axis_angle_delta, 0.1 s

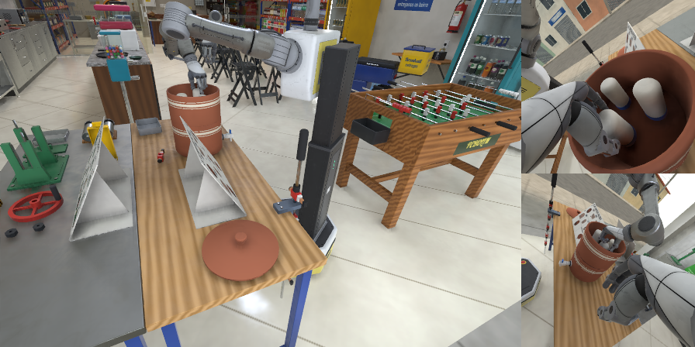R 645 18 1189, 0 0 -100, -27 96 0, 36, tips 14 25 134, 25 77 136, 6 77 136, -11 43 71. L 507 286 1089, 0 1 -100, 97 -23 0, 38, tips 13 -14 134, 17 -88 136, 7 -47 80, -11 -43 71. Base. Camera -479 1245 1481, 44 -72 -54, -84 -54 4

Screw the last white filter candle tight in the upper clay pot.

right position: 0.0 0.0 0.0; gripper: 3.6; thumb: 0.0 0.0 0.0; index: 0.0 0.0 -0.1; middle: 0.0 0.0 0.0; ring: 0.0 0.0 0.0
left position: -0.1 0.1 0.0; rotation: -0.02 0.00 1.00 26.5; gripper: 3.7; thumb: 0.0 0.1 0.0; index: 0.0 -0.1 0.0; middle: 0.0 0.0 0.0; ring: 0.0 0.0 0.0
base: 0.0 0.0 0.0
